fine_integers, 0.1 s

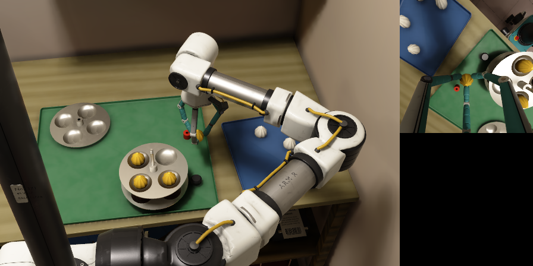R 552 -254 113, 1 0 -100, -24 97 -1, 29, tips 0 -20 199, 18 10 199, -18 11 199. Base. Camera -328 -182 1164, 64 -6 -76, -8 -100 1
55240,-25403,11293,-3814,31135,-74,2860,0,-2005,19927,1788,1023,19891,-1833,1114,19895,0,0,0

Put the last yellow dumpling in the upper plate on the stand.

51790,-19705,12950,-5032,30966,-64,1383,0,-1458,19748,1264,694,19753,-1232,719,19708,2,-18,-1
